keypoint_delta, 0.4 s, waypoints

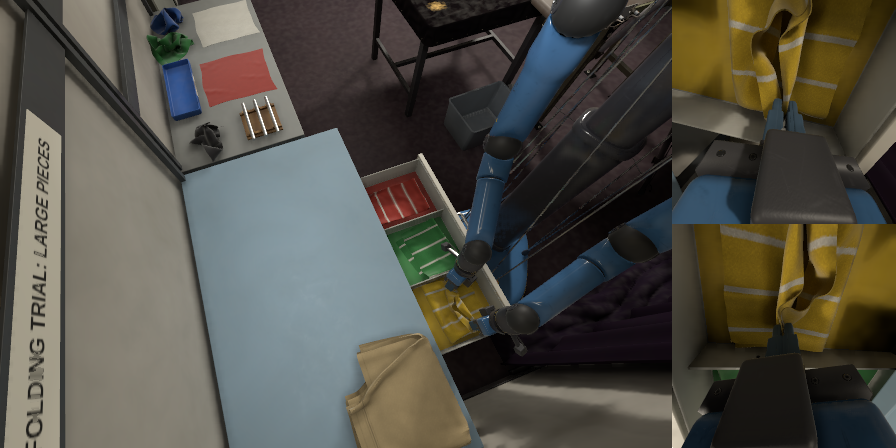R 353 1095 249, -8 97 -21, -75 -20 -64, 3. L 411 1083 120, -16 99 5, 93 13 35, 9. Base. Camera 1826, -4 91 41, 100 4 0

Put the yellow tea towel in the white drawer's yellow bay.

R513508505502499501511502505 L515509505502499500510501503 B500500500
